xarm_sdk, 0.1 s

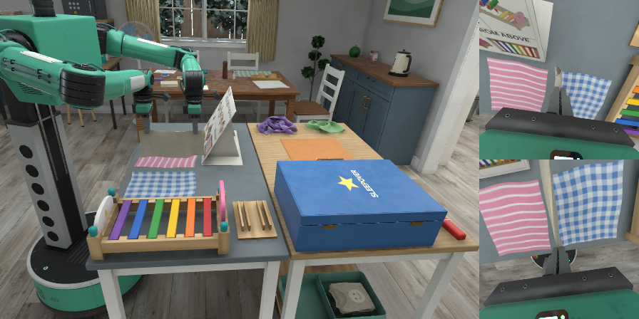R 421 -4 199, 0 -1 -100, 32 -95 1, 2. L 608 51 200, 0 1 -100, 32 -95 -1, 2. Base. Camera 1018 -1049 688, -17 87 -47, 98 22 4
right.set_servo_cartesian([420.9, -3.7, 199.2, 179.5, -0.1, 18.5])
right.set_gripper_position(16)
left.set_servo_cartesian([607.5, 50.9, 199.9, -179.6, -0.2, 18.4])
left.set_gripper_position(16)
base.move(0.0, 0.0, 0.0)

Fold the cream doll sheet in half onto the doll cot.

right.set_servo_cartesian([420.0, -3.6, 199.7, 179.4, -0.1, 18.5])
right.set_gripper_position(25)
left.set_servo_cartesian([606.6, 50.9, 200.5, -179.7, -0.2, 18.4])
left.set_gripper_position(31)
base.move(24.3, -55.2, 0.0)
